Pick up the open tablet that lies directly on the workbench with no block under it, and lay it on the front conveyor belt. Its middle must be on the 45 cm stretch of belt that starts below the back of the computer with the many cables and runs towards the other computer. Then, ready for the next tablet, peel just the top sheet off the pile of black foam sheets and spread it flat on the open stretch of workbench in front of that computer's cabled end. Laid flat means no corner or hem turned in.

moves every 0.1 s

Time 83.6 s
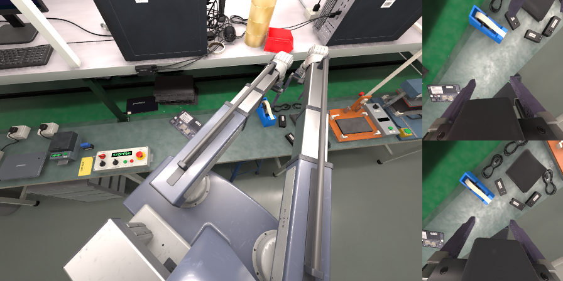C563 R614677406500600500579500438080e605614382 L575677394500600500579500438080e560614374

R500499499 L500499499
R491499499501500500500 L491499500501500499500
R478499499503501499500 L477499501502500497500
R463498499506501498500 L461498501503500495500
R452497499507502497500 L450498501503500494500
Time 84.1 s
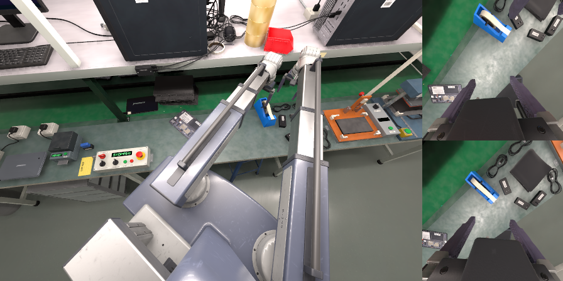C563 R604677406502600505578502437080e597614379 L565677395505600503579498438080e550614372

R448497499507502497500 L445497502504500493500
R447497500508502497500 L444497503504500493500
R448496500508502497500 L444497502504500493500
R448496499508502497500 L445496502504500493500
R448496499508502498500 L444496502505500493500
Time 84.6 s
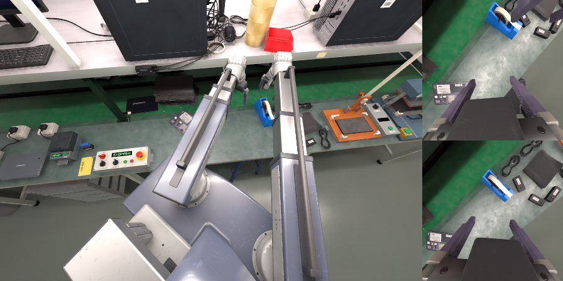C563 R577676406508598518576506435080e571614370 L536676396518598509578491438080e519614367

R448495499508501498500 L445495503505500494500
R449495499507501498500 L446495503504500494500
R450494498507502497500 L446494502504500494500
R449494498508502497500 L445494502504500494500
R449493498508502497500 L445494502504500494500
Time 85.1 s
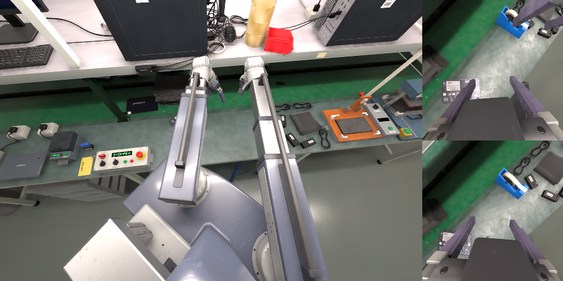C563 R550674405514594531574511434080e546614362 L508674398530594516576487437080e491614363

R449493498508502498500 L444493502504500493500
R450493498508502498500 L445493502504500493500
R451492498507501498500 L447493502504500494500
R451492498507501497500 L447492502504500494500
R451491497507502497500 L446491502504500494500
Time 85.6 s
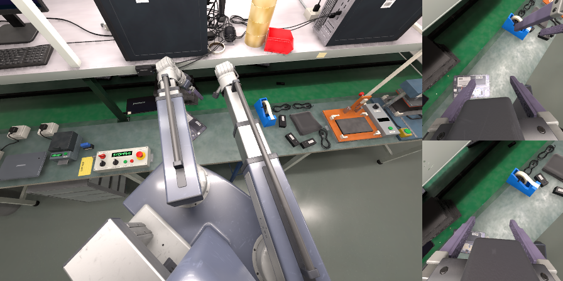C563 R524670405519589542573516433080e521614354 L479670399541588523574482436080e463614361

R451491497508502498500 L446491502504499494500
R451490497508501498500 L446491501503499494500
R452490496508501498500 L446491501503500494500
R453490496507502497500 L447490501504500494500
R452490496507502497500 L446489501504500494500
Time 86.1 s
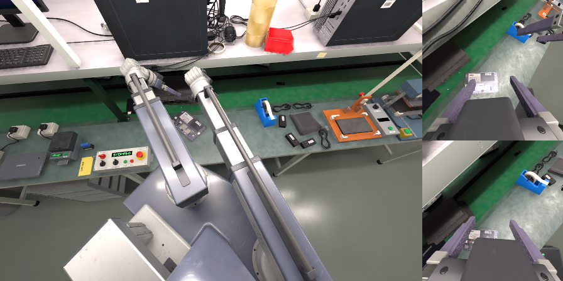C563 R499665403525581553571521433080e497614348 L451665400551581529572478435080e436614360

R458490497506501498500 L454491501503500495500
R470492497505501499500 L466493501502500496500
R484495498 L482495500
R494497499501500500500 L493497500
L500498500500500500500
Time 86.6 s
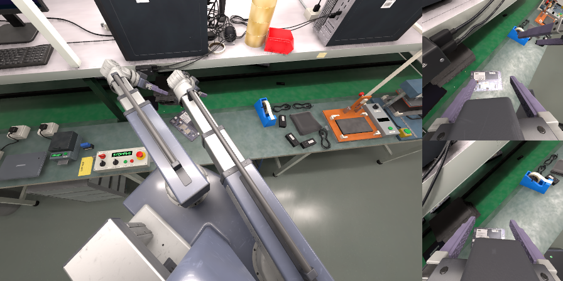C563 R487663402527577557571524434080e483614344 L439663400555577531571476434080e420614361

R502499500
hold
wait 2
L502499500
R503499500 L503499500
hold
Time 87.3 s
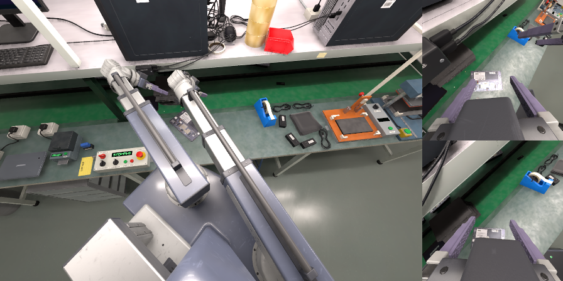C563 R488663402527578557571524434080e484614344 L439663400555577531571476434080e420614361

hold
hold
hold
R501501499 L501500499
R501504499e499506500 L501504499e499506500
R501509499e499510500 L501509500e500510500
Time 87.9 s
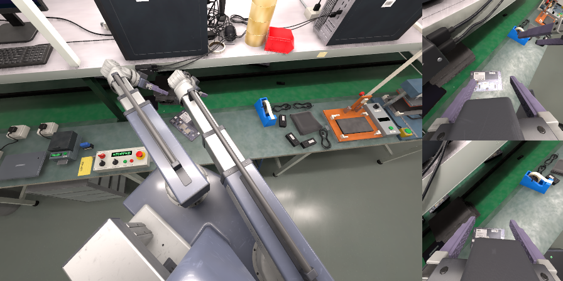C563 R488663402527577557571524434080e484614344 L439663400555577531571476434080e420614361

R501513500e499514500 L501513500e500514500
R501517500e499518501 L501516500e500518500
R501520500e499520501 L501519499e500520500
R501523500e500522502 L502523499e501522501
R502527500e500523503 L502527500e502523501
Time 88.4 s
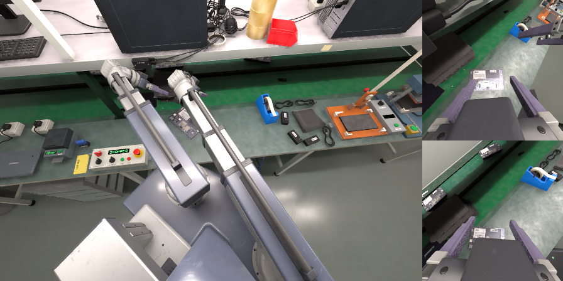C563 R488663402527578557571524434080e484613344 L439663400555578531571476434080e420613361

R502529500e501524504 L501529500e503524502
R501528499e500523502 L501528500e501523501
R500527499e499523501 L501527500e501523501
R500525499e499523500 L501525500e500523500
R501525500e499523501 L501524500e499523500
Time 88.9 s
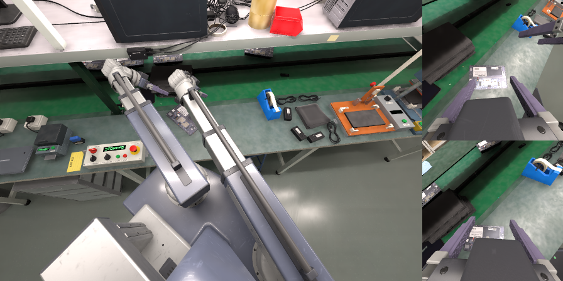C563 R488664402526579556571524434080e484613345 L439664400554579530571476434080e421613361

R501527500e500523501 L501526499e500523500
R501527500e500523502 L501526499e501523500
R501526500e500523501 L501526500e501523500
R501526499e500523501 L501526500e500523501
R501525499e499524500 L501525500e500524500
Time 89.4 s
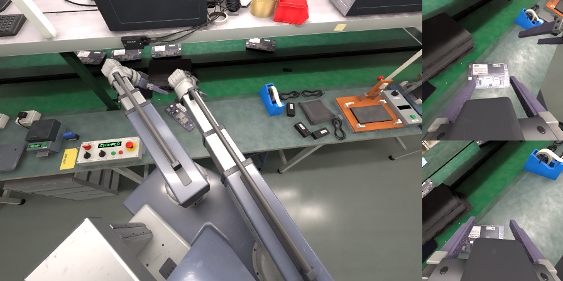C563 R488664402526579556571523434080e484613345 L439664400554579530571476434080e420613361

R501525500e499523500 L501525499e500523500
R501525500e499523501 L501525499e500523500
R501526500e500523501 L501526500e501523500
R501526499e500523501 L501526500e501523501
R501526500e500523501 L501526500e500523500
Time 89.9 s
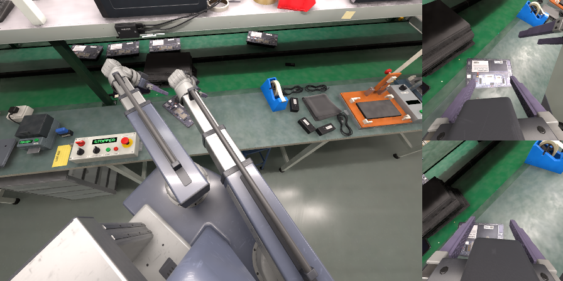C563 R488664402526579556571524434080e484613345 L439664400554579530571476434080e420613361

R501526500e500524501 L501525499e500524500
R501525500e500524501 L501525500e500524500
R501526499e500523501 L501526500e501523500
R501525499e499523501 L501525500e500523500
R501526500e500523501 L501525499e500523500
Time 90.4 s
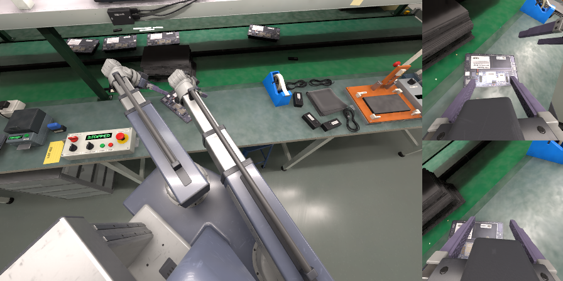C563 R488664402526578556571524434080e484613345 L439664400554578530571476434080e420613361

R501526500e499523501 L501525499e500523500
R501526500e500523501 L501526500e501523500
R501526499e500523501 L501526500e501523501
R501525500e499523500 L501525500e500523500
R501525500e499523501 L501525500e500523500
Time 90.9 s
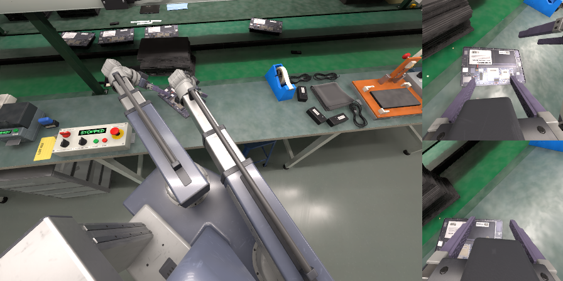C563 R488664402526578556571524434080e484613345 L439664400554578530571476434080e420613361

R500524500e499523500 L501524500e499523500
R501522499e499524499 L501522499e498524499
R501518499e498521498 L501517499e497521498
R501513500e499516499 L500512500e498516499
R501507500e499509500 L500507500e499509500
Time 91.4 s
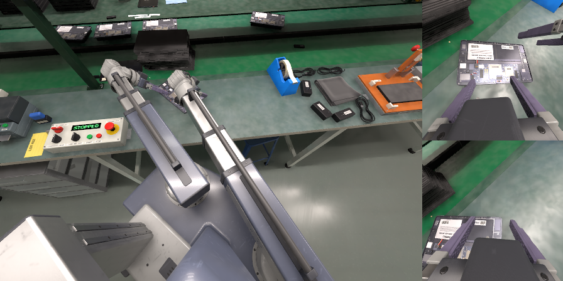C563 R488663402527577557571524434080e484614344 L439663400556577531571475434080e420614361

R501503500e499504500 L501503500e500504500
L501500499
hold
hold
L501498501
R500499500 L499498508
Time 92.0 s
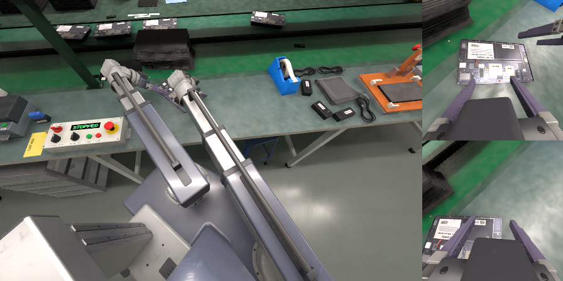C563 R488663402527578557571524434080e484614344 L439663401555577531571475434080e420614361

R499499501 L497499516
R498499501 L495499524
R498499501 L495499528
R498498501 L494498531
R498498502 L494498530
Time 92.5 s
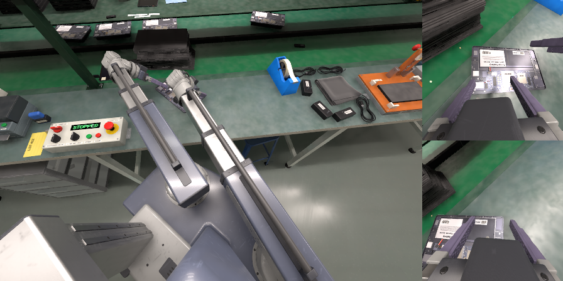C563 R487663403527577557571524434080e482614345 L436663414555577531571475434080e416614372

L495498525
R499499501 L498498517
L499498508
L500498502
hold
hold
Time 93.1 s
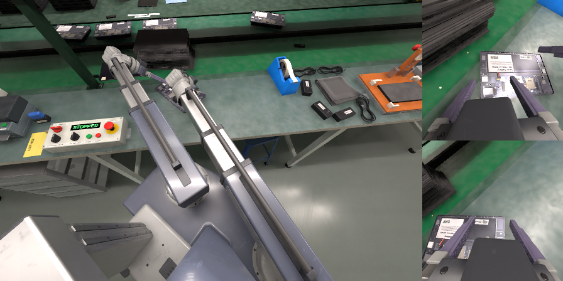C563 R486663403527577557571524434080e482614345 L435663420555577531571475434080e414614380

hold
hold
L500498499
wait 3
R500501499 L501501500
R500507499e500509499 L501507500e500509499
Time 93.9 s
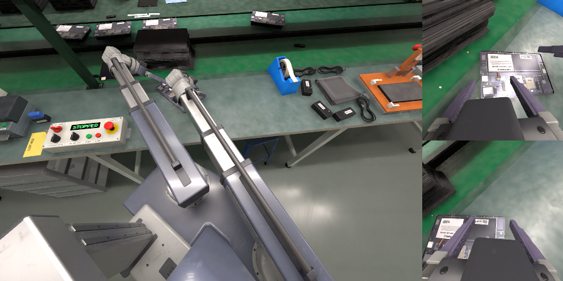C563 R486663403527578557571524434080e482614345 L434663420555577531571475434080e414614380

R501516500e500517500 L501516500e500517499
R501521500e500522500 L501521500e500522499
R501521500e500523500 L501521500e500523499
R501514499e500516499 L501514499e500516499
R501506500e500507500 Le500507499
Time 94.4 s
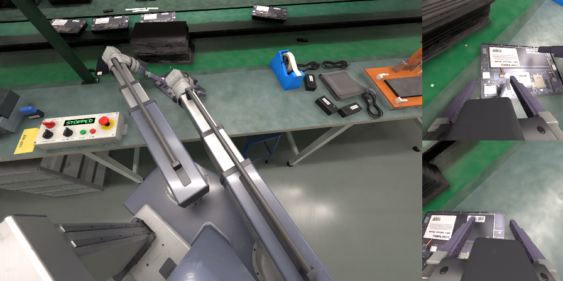C563 R486663403527577557571524434080e482614345 L434663420555577531571476434080e414614380

hold
hold
R499499502 L503499498500499500500
R497498504501500500500 L505499496
R495498506 L507498495
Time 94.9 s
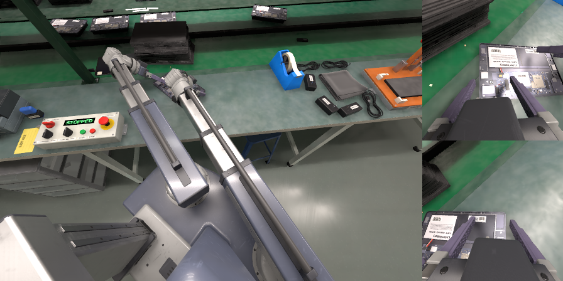C563 R485663404528577557571524434080e481614346 L435663419555577532572477434080e415614378

R494499506 L508498495500500499500
R494499504 L510497495
R493499503500499501500 L509497496
R490500504 L511497496
R488500504 L514496494
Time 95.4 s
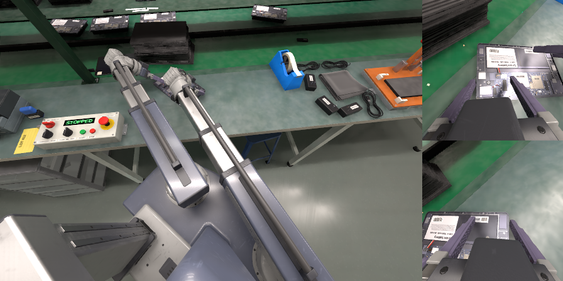C563 R484663405529577556572522434080e479614348 L437663418553577534573478435080e417614376

R487500504 L514496494499502497500
hold
R487499504
hold
hold
R487497504 L514493494
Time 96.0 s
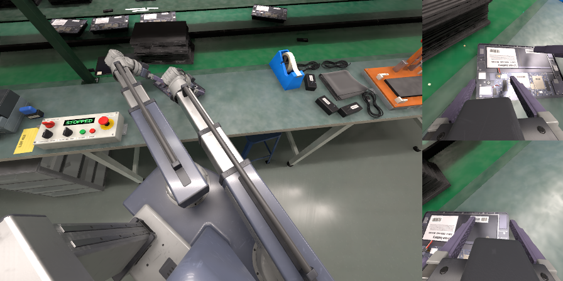C563 R484663405530577556572520433080e478614349 L437663418552577536574480436080e418614375

R487490504e496491501 L514486494e502491503
R487481504e496483501 L514477494e502483503
R487474503502499505500e495478499 L514469494e501478502
R487472503e495476499 L514467494e500476502
R487474504e495476500 L514469495e501476502
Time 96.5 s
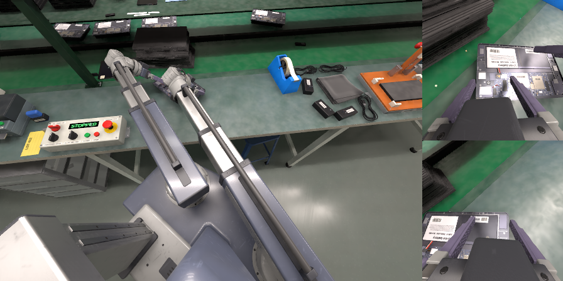C563 R484663405530577556572520433080e478614348 L437663418552577536574479436080e418614375

R487480504e496480502 L514475495e503480503
R487489504
hold
hold
hold
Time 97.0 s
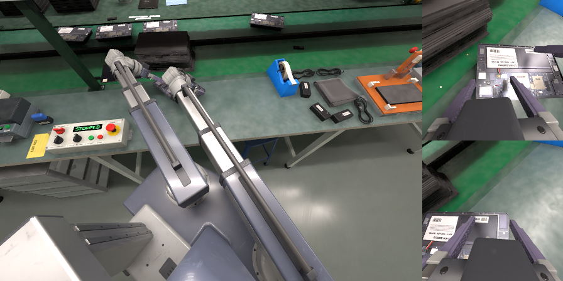C563 R484663405530577556572520433080e478614348 L437663418552578535574479436080e418614375

hold
R499498506502496505500 L525494493498501496500
R512499509502494505500 L537494492498499496500
R524499511502492505500 L548493491499497496500
R527498512502491504500 L552493492499495496500
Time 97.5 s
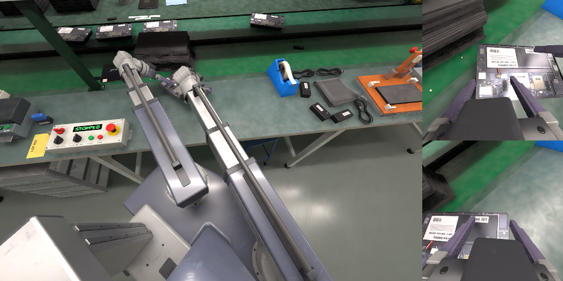C563 R495663408526577558576521439080e488614349 L446663417549578539578480441080e426614372

R529498514502490504500 L554494492499494495500
R530498516502489505500 L555494493499494495500
R529499517501489505500 L555494495499494495500
R529498518501489505500 L556494496499493495500
R527497520502489504500 L555494498499493495500
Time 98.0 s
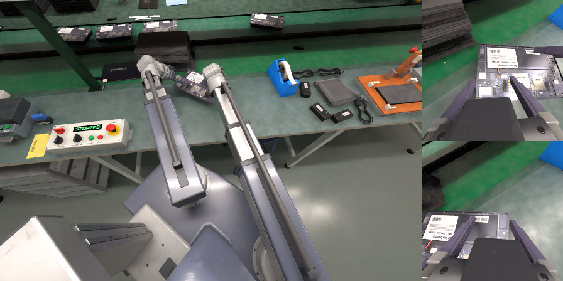C563 R516663415516578561586520452080e511614352 L467663416542578547588480456080e448614364

R526497521502488504500 L554494499500493495500
R524497524502487505500 L553493502501492495500
R524497526502487505500 L553492504501491494500
R521496529503487504500 L552492508501490494500
R518495531503487504500 L551492510502489494500
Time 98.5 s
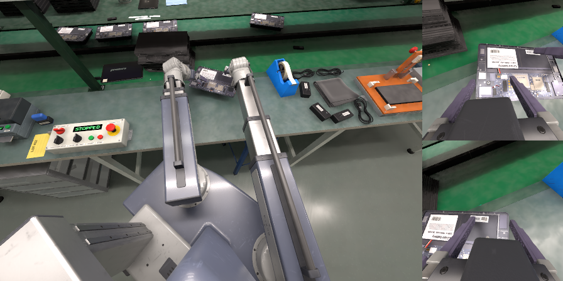C563 R535662428504576565594520472080e533614361 L486662420531576557595480475080e469614359

R515494533503486504500 L548491513503489494500
R512493535503486505500 L546490516504489494500
R507493537504486505500 L542489520504488494500
R503492538504486505500 L539489522505488494500
R498492540504486504500 L535488525506488495500
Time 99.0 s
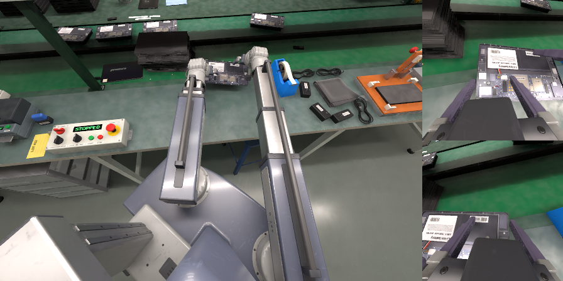C563 R546660448488572569598521495080e551614378 L501660428516572568598480499080e488614360

R495491541504486504500 L532488529506489495500
R491491540504488505500 L527487533507490495500
R488490541505491505500 L523485538508492496500
R485489540505495505500 L517484543508496497500
R484488540505498505500 L512484548509500497500
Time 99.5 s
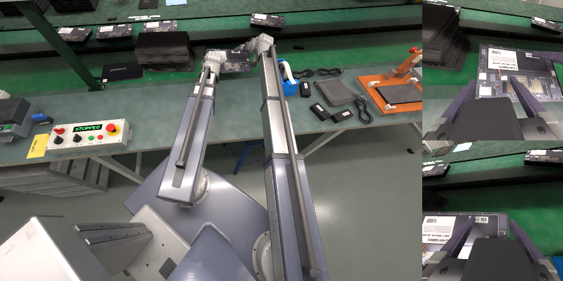C563 R548655472479565573597521510080e560614399 L506655444502565576597480515080e500614370

R481488539505499505500 L507483550509501496500
R478488537505500505500 L505483549509502496500
R478490528504500504500 L505485540508502497500
R480492518502499504500 L506487529
R482495506 L509490516504503497500
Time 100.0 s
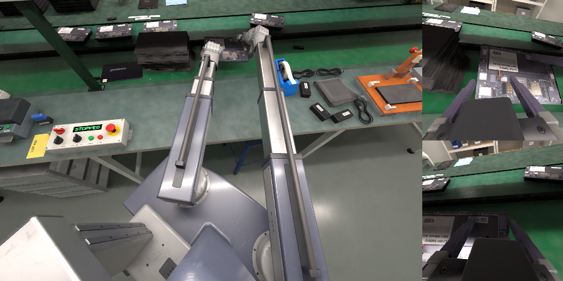C563 R545651489479558579597521511080e557614413 L504651462500558582597479515080e500614385

L510492509
hold
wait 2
R485501494 L512496504
R485506493e492507497 L512501504e502507503
R485514493e492515497 L512509504e502515503
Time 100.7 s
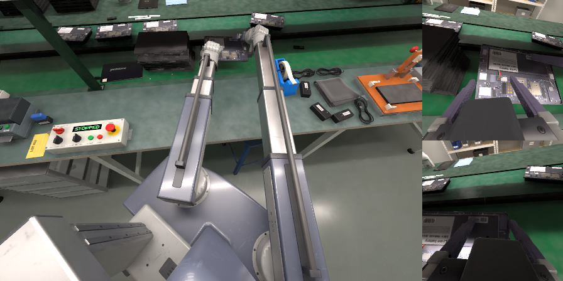C563 R545651489479558579597521511080e557614415 L503651462500558582597479515080e500614386

R485523493e492521498 L512518505e501521504
R485528494e492523500 L512523505e502523506
R485528494e492524500 L512523505e501524505
R484526494e492523499 L511521504e501523504
R485526493e492523498 L511521504e501523504
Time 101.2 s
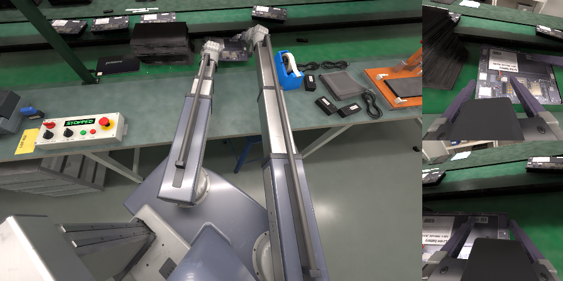C563 R545652489479559578597521510080e557613415 L503652462500559581597479515080e500613387

R485526493e492523498 L511521504e501523504
R485525493e492523498 L512520504e502523503
R485525494e492523498 L512520504e502523503
R485522494e492523497 L512517504e502523502
R485516493500499504500e493520495 L512511504e501520501
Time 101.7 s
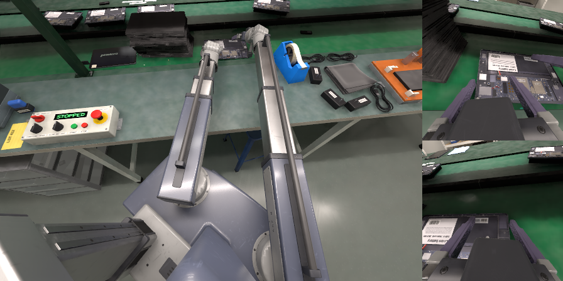C563 R545651489479558579597521511080e557613415 L503651462500558581597479515080e500613386

R485507493e493510495 Le501510502
Re493502497
hold
L511495505
L511495505
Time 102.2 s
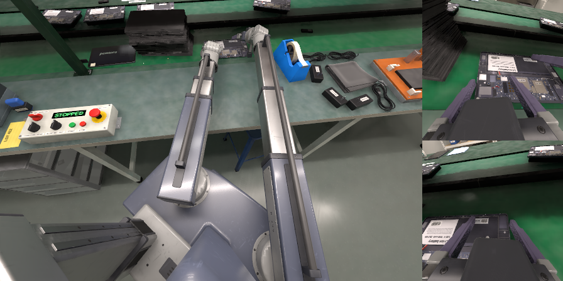C563 R545651489479557579597521510080e557614414 L503651462500558582597479515080e500614386

hold
R487499494 L510495503
R492499497499498503500 L505495501
R498498499500498503500 L500496499
R504498500 L494497499
R509498500 L490497498
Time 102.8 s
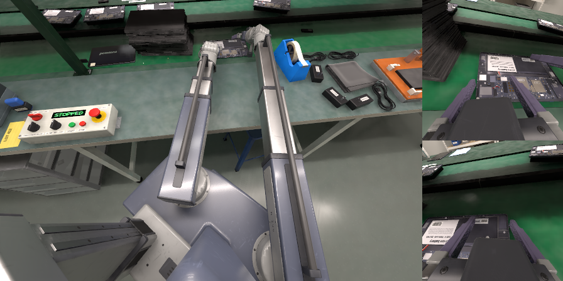C563 R545650490477557579597523512080e558614415 L502650462503557582596476512080e497614385

R508498500 L492497498500501499500
L498498498
hold
hold
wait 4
R500497499
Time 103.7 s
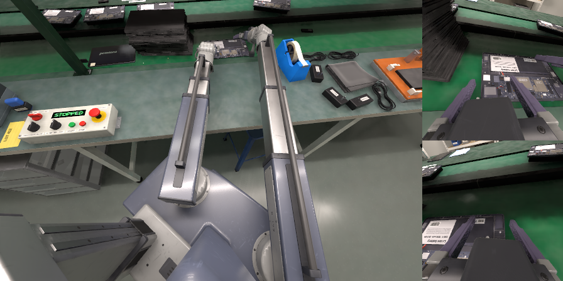C563 R547650490476557579596524512080e560614415 L500650462505557582596475512080e495614385

R500494499e500495500 L500494499e500495501
R500489499e500490500 L500488499e500490500
R500482499e500484500 L501482499e500484500
R501477499e500480499 L501477499e500480500
R501472499e501477498 L501472499e500477499
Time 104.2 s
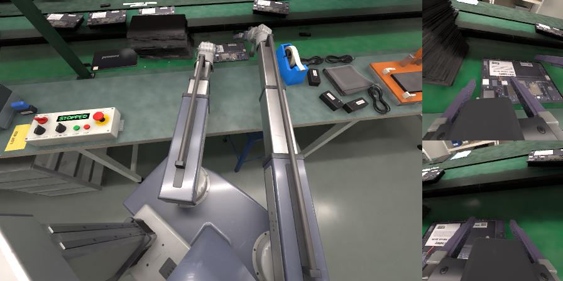C563 R547650490476557579596524512080e560616415 L500650462505557582596475512080e495616385

R501467499e501477497 L500468499e500477497
R500468499e501477497 L500468499e500477498
R500471499e500477499 L500471499e500477499
R500472499e500477500 L500472499e500477500
R500472499e500477500 L501472500e500477500
